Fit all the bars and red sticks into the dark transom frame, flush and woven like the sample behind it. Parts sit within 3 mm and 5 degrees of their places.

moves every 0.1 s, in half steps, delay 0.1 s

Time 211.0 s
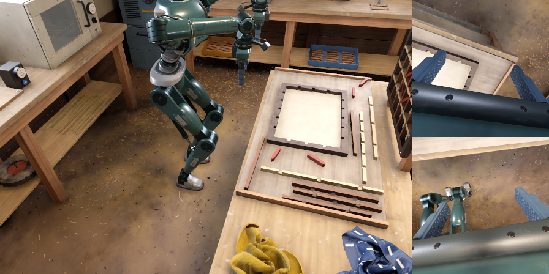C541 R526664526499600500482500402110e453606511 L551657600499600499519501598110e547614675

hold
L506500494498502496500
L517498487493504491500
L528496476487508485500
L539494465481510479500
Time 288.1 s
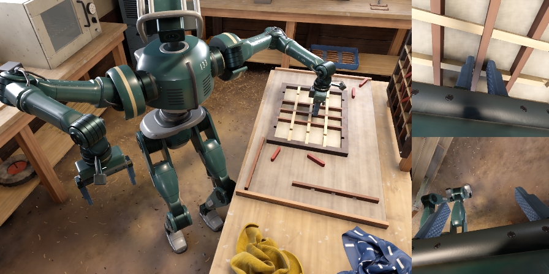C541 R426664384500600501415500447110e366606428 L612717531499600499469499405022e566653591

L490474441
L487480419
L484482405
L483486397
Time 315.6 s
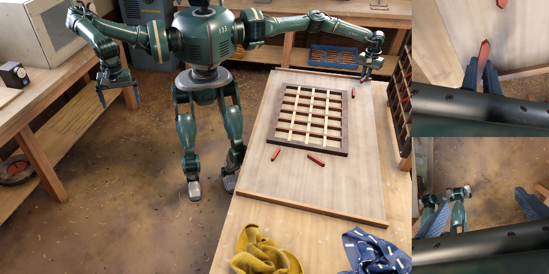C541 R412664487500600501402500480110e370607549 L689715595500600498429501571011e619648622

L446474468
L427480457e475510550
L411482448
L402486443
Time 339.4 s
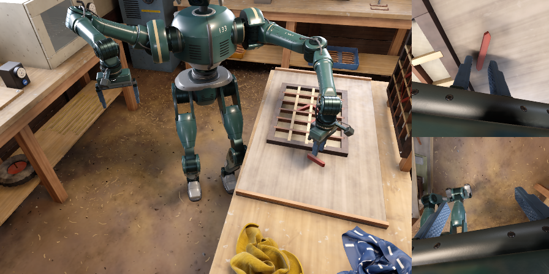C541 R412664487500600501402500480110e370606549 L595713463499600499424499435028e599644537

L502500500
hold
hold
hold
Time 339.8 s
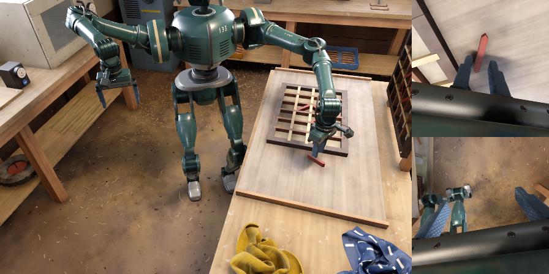C541 R412664487500600501402500480110e370606549 L595713462499600499424499435028e598644537

L500512500
L500526500
L500538500
L500540500
L498534500
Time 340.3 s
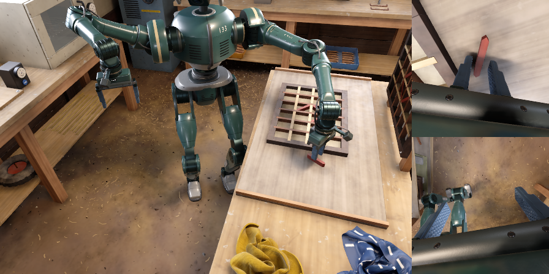C541 R412664487500600501402500480110e370606549 L595719462499600499424499435028e597648536

L498522500
L500512500
hold
hold
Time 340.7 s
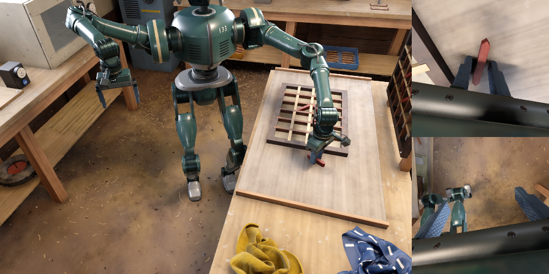C541 R412664487500600501402500480110e370606549 L594723462499600499424499435028e596650536

L500500500500500500472
hold
hold
hold
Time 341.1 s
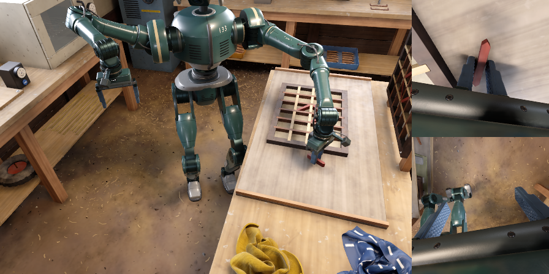C541 R412664487500600501402500480110e370606549 L594723462499600499424499435012e596650536

hold
hold
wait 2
L500482500
L500464502
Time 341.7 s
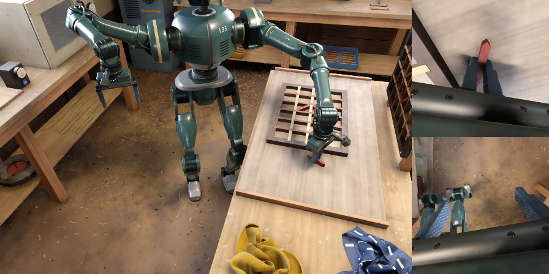C541 R412664487500600501402500480110e370606549 L594723462499600499424499435011e597649536

L501452510
L500454522
L501464542
L502476560
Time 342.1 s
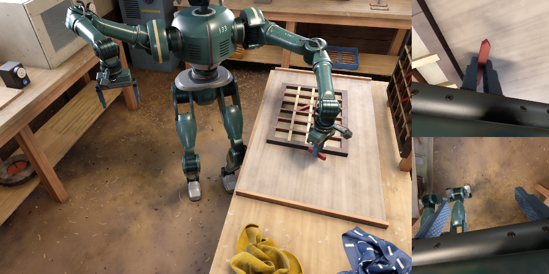C541 R412664487500600501402500480110e370606549 L595715465499600499424499435011e600645539

L502482584502500500500e557474570
L501484600502502500500e559478580
L501490608502506500500e556482592
L502494610502514500500
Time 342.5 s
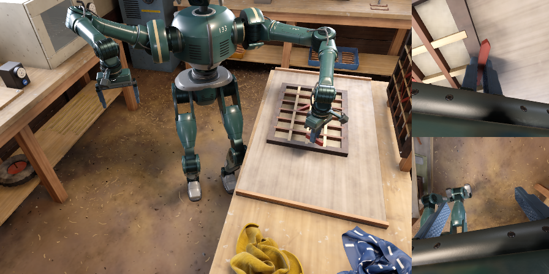C541 R412664487500600501402500480110e370606549 L595710484500600499423499436011e615639558

L502498610502522500500
L503502608502528502500
L503508608502526500500
L501512606500520500500
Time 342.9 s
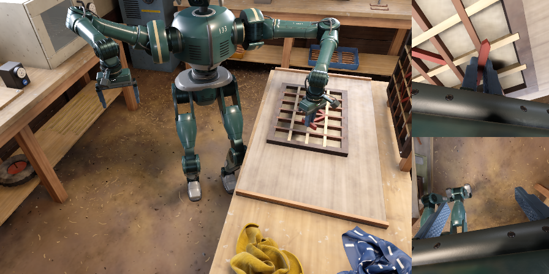C541 R412664487500600501402500480110e370607549 L596710507500600499414499449011e623640579

L500514592
L501518572
L501520550
L500522532502500500500
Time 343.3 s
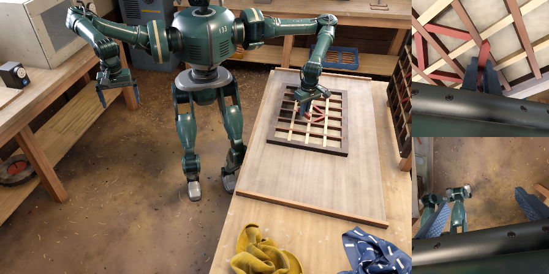C541 R412664487500600501402500480110e370607549 L596713525500600499411499455011e624643594

L501518514
L502514504
hold
hold
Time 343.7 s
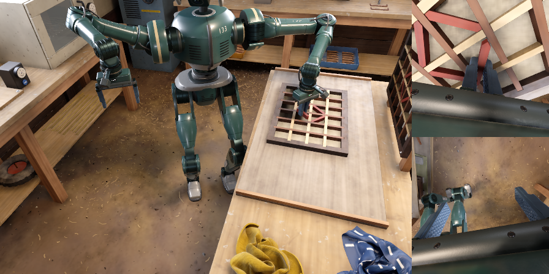C541 R412664487500600501402500480110e370607549 L596717528500600499411500455011e624644595

hold
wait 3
L500500498
hold
hold
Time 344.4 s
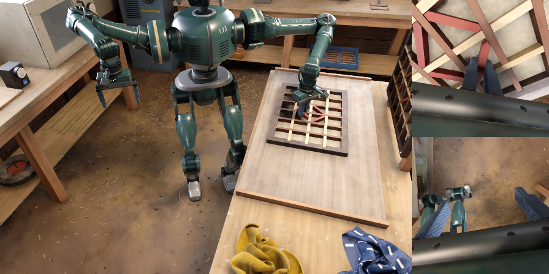C541 R412664487500600501402500480110e370607549 L596717527500600499411500455011e624644595

hold
L500502502
L500506502
L500508502
L500506500
L500508500
